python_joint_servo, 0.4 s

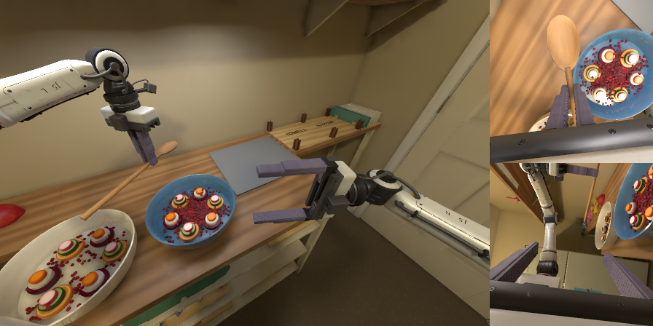R joints 62 39 -70 98 -22 58 4, 370 46 1084, -38 93 2, -1 2 -100, 128. L joints 106 64 -92 87 -84 103 23, 473 413 1031, 0 0 -100, -1 -100 0, 11. Torso joints 356. Base. Head 15 38. Camera 154 22 1338, 76 20 -61, 26 -97 0
right.servo_j([1.081, 0.688, -1.229, 1.702, -0.383, 1.020, 0.062])
right.gripper.move(0.128)
left.servo_j([1.849, 1.120, -1.607, 1.520, -1.458, 1.790, 0.402])
left.gripper.move(0.011)
torso.move(0.356)
base.move(0.000, 0.000, 0.000)
head.move(0.259, 0.660)

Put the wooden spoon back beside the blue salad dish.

right.servo_j([1.084, 0.677, -1.231, 1.695, -0.385, 1.025, 0.063])
left.servo_j([1.851, 1.137, -1.605, 1.529, -1.459, 1.792, 0.407])
left.gripper.move(0.000)
head.move(0.257, 0.660)
